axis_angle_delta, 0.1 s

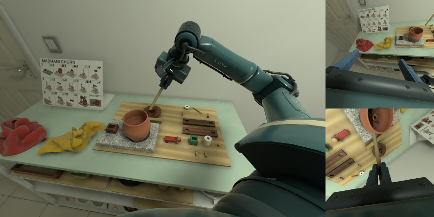R 490 -298 272, 48 4 -87, 71 57 42, 11. L 305 306 402, 79 -34 -52, -56 -74 -37, 110. Base. Head -32 39. Camera 102 -46 520, 66 -42 -63, -54 -84 0

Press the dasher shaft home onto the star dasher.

right position: 0.4 3.8 1.3; rotation: -0.70 -0.26 0.66 14.3; gripper: 0.0
left position: 0.0 0.0 0.0
base: 0.0 0.0 0.0
